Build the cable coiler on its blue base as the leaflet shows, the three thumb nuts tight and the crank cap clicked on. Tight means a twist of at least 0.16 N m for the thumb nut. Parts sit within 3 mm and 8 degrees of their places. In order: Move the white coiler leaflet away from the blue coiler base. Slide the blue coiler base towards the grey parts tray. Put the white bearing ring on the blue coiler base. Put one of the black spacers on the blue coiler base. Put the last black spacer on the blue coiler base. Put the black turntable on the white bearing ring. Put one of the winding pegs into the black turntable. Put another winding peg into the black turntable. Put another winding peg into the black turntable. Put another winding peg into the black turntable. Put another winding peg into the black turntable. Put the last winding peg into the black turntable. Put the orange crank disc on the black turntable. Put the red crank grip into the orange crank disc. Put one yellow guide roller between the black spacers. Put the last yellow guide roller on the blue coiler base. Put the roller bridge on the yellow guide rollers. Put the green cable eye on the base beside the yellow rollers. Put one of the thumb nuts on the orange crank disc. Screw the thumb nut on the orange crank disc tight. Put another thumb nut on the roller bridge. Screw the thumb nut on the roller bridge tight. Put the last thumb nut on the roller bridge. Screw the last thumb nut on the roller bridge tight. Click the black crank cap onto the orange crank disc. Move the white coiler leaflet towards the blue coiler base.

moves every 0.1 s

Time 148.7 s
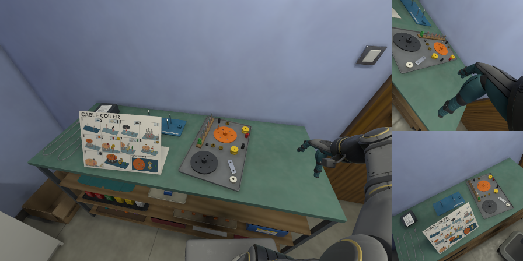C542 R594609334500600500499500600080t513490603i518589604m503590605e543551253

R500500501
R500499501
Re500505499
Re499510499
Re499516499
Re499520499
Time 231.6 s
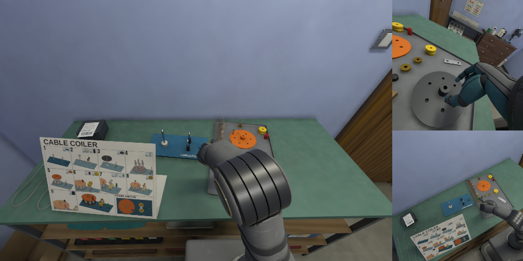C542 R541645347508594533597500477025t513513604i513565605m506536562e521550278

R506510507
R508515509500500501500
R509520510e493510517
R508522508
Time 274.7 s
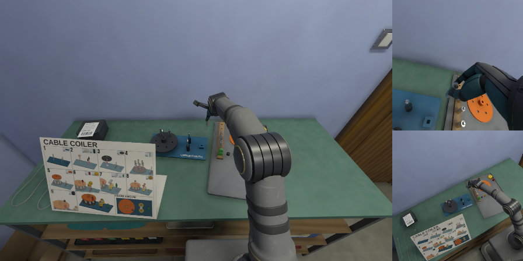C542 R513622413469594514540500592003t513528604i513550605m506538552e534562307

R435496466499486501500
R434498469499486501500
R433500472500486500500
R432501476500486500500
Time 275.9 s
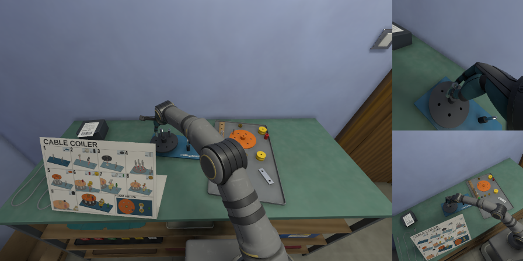C542 R450627394467594495488501599003t513528604i513550605m506538552e517570304

R479540531501481501500
R491536522501485501500
R499528514501490501500
R502517507
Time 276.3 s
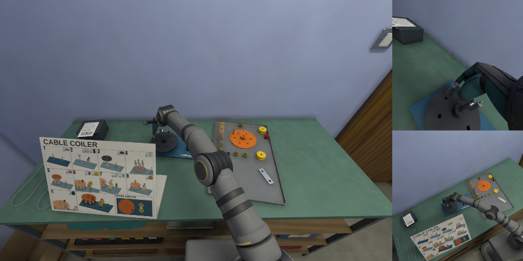C543 R448645399468594490473501596003t513528605i513550605m506538552e514597312

R502508503
R501502501501499501500
hold
hold
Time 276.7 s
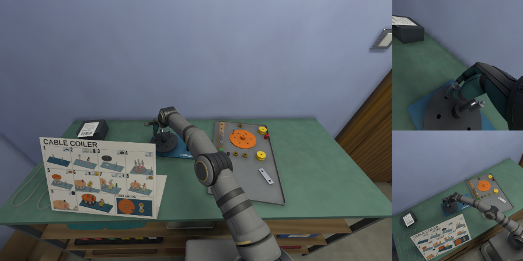C543 R448646399468594490472500596003t513528605i513550605m506538552e515599313

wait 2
R501500500
R501501500501500500500
R501503500
R501503500
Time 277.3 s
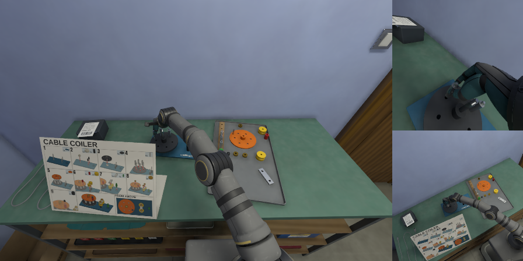C543 R448646399467594491472499596003t513528605i513550605m506538552e515599313

R501503500501500500500
R501503500
hold
R501503499
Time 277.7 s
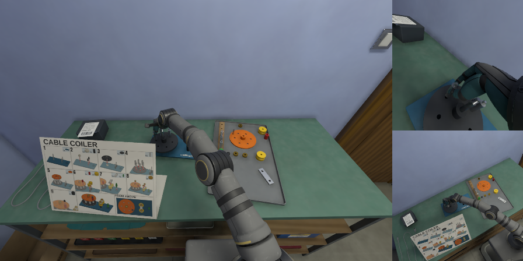C542 R446641401468594492471498596003t513528605i513550605m506538552e514591314

hold
R501503500
R501502500
R501503500
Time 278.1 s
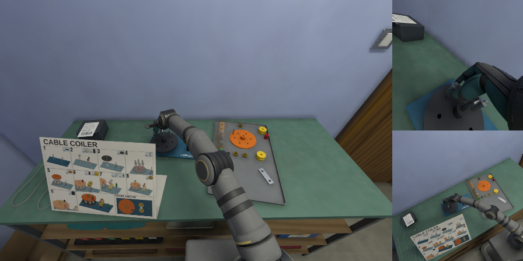C542 R446642401468594492472498596003t513528605i513550605m506538552e514592314

R501503500
R501503500
R501503500
R501503500
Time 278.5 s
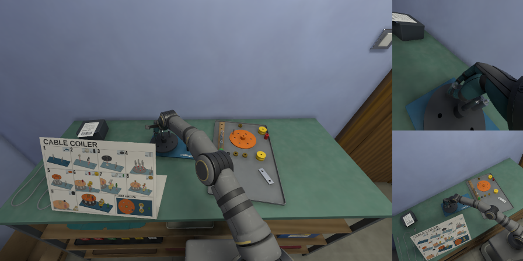C543 R448650399468594492472498596003t513528605i513550605m506538552e515599313

hold
hold
hold
Rt501509498i501492498
Rt500503499i500497499
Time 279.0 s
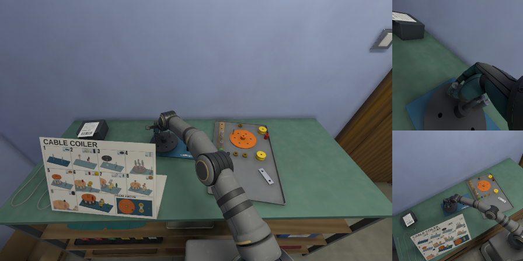C542 R446644401468594492472498596004t514528605i513550605m506538552e514592314

Rt500499500i500501500
Rt500498500i500501500
Rt500498500i500502500
Rt500498500i500502500
Rt500494500i500505500m500500501
Rt500493500i500506500m500497503
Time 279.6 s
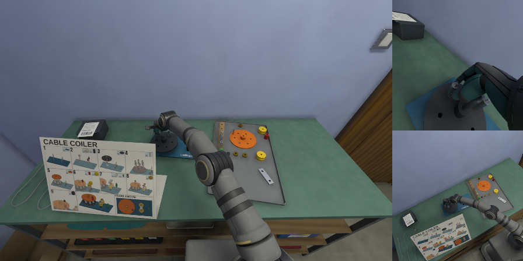C543 R448651399468594492472498596009t513524605i513554606m506538552e515599313

Rm500498506
Rm500499507
Rm500501506
Ri500501500m500501504
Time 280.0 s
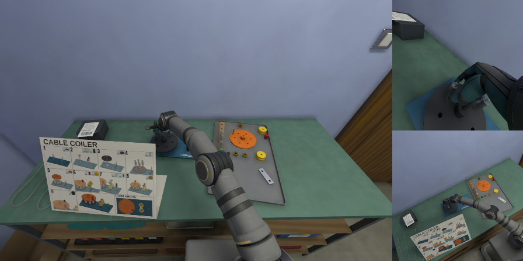C542 R446644401468594492472498596016t513519605i513559606m506536560e514592314

hold
hold
R500498500
R500493500
R501486500
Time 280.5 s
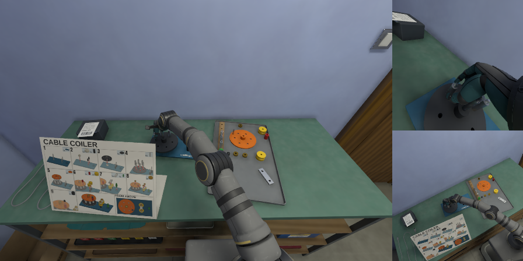C542 R446643401468594492471499596017t513519605i513560606m506537562e514592314

R502474500500503499500
R506464501500507499500m499500501
R517460505500513498500
R532460509500518497500
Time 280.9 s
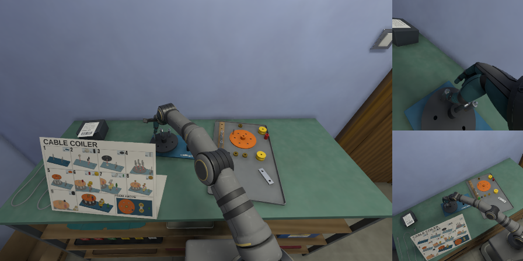C543 R450640400468595494479499598017t513519605i513560606m505537562e515595311

R549468513500521496500
R561476515500522496500
R570485515500522497500
R574492514500520497500
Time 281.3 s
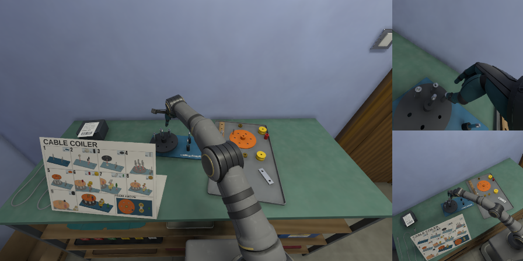C542 R467626406471596502502499600017t513519605i513560606m505537562e517578310

R576497512499519497500
R576501510499518497500
R576504507499517497500
R576506505499517497500
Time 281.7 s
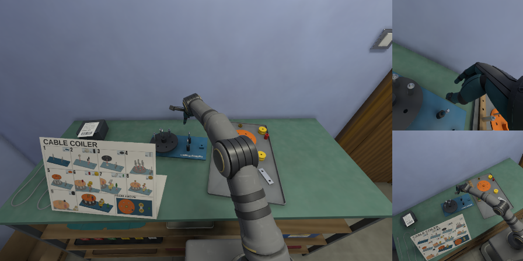C542 R490626410475597506521499598017t513519605i513560606m505537562e524571308

R576508502499517497500
R576509500499517497500
R575511498499518497500
R575513496498518497500
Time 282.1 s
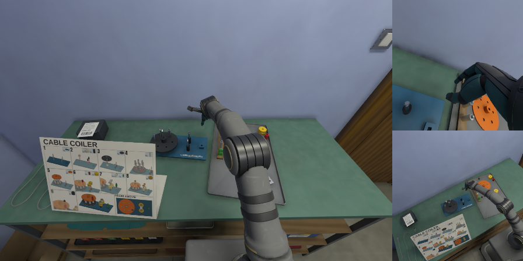C542 R513629410479597510539499592017t513519605i513560606m505537562e529567306

R572515493498520497500
R568516491498522497500e509497499
R555517491498522497500e503500500
R542516492498520497500e498503503
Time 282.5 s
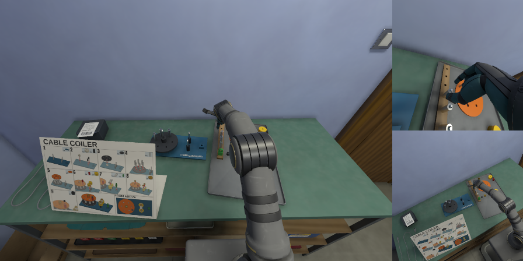C543 R535644410484598512560500580017t513519605i513560606m505537562e533574307

R526514495498516498500
R514510497498511498500
hold
hold
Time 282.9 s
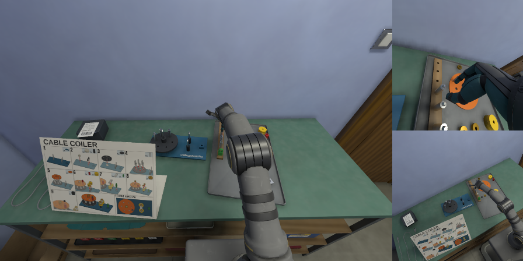C542 R538638407487599511568500573017t513519605i513560606m505537562e530567306

hold
hold
R499501501
R498503503
R497507506501501500500
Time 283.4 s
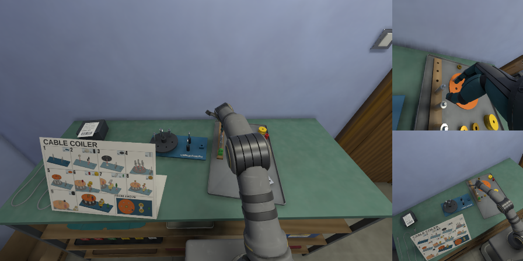C542 R539642418487599511567500574017t513519605i513560606m505537562e532571317

R496510509
R495515510
R496519510
R497521507
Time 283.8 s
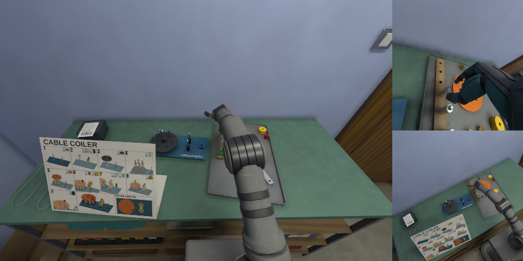C542 R537641410488599512569500573017t513519605i513560606m505537562e529571309

R499520504
R500516502
R500512500
hold
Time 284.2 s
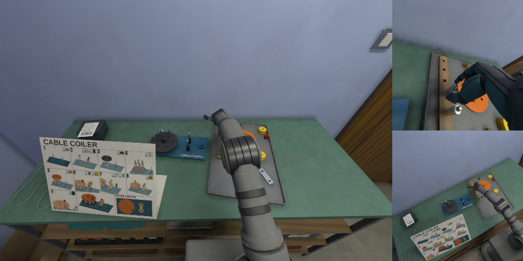C542 R536648411488598512569500573017t513519605i513560606m505537562e528574311

hold
hold
R501500500
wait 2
Rt500506500i500494500
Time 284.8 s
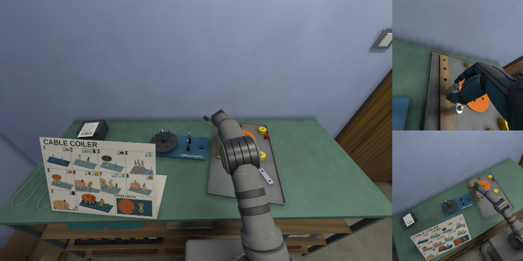C542 R536649411488598512569500573017t513519605i513560606m505537562e528575311

hold
Rt500506500i500494500
Rt499505500i500494500
Rt499505500i500494500
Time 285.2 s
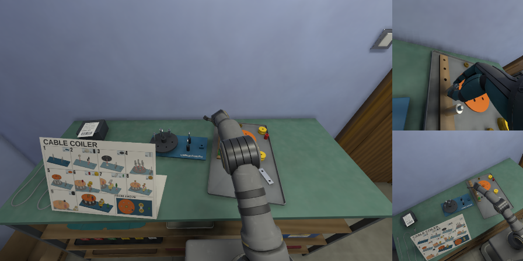C542 R536649411488598512569500573007t513525605i513553606m505537562e528575311

Rt499505500i500494500
Rt500502499i500497499
Rt501506498i501494498m500500499
Rt501510496i502490496m501500497
